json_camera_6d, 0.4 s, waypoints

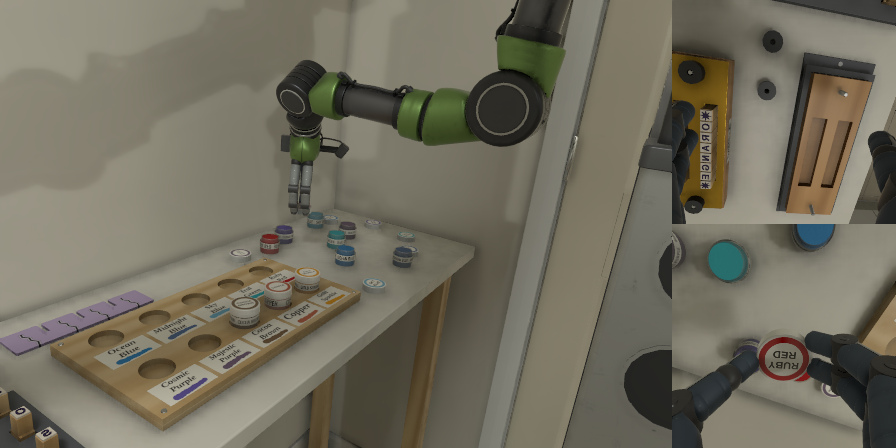R -69 -41 993, -8 95 30, -6 29 -95, 34, tips 0 -27 145, 12 24 147, -12 24 146. L -480 160 219, 2 94 34, 87 16 -47, 126, tips 0 75 145, 12 -74 147, -12 -74 147. Base. Camera 378, 8 -95 -31
{"right": {"position": [-0.069, -0.041, 0.993], "rotation": [0.995, 0.094, -0.035, -0.062, 0.293, -0.954], "gripper": 0.034, "thumb": [0.000, -0.027, 0.145], "index": [0.012, 0.024, 0.147], "middle": [-0.012, 0.024, 0.146]}, "left": {"position": [-0.480, 0.160, 0.219], "rotation": [0.499, -0.305, 0.811, 0.867, 0.156, -0.474], "gripper": 0.126, "thumb": [0.000, 0.075, 0.145], "index": [0.012, -0.074, 0.147], "middle": [-0.012, -0.074, 0.147]}, "base": [0.000, 0.000, 0.000]}

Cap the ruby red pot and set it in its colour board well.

{"right": {"position": [-0.128, -0.031, 0.982], "rotation": [0.995, 0.095, -0.022, -0.049, 0.290, -0.956], "gripper": 0.019, "thumb": [0.000, -0.017, 0.142], "index": [0.012, 0.015, 0.145], "middle": [-0.012, 0.016, 0.145]}, "left": {"position": [-0.480, 0.160, 0.219], "rotation": [0.498, -0.306, 0.811, 0.867, 0.156, -0.474], "gripper": 0.126, "thumb": [0.000, 0.075, 0.145], "index": [0.012, -0.074, 0.147], "middle": [-0.012, -0.074, 0.147]}, "base": [0.000, 0.000, 0.000]}
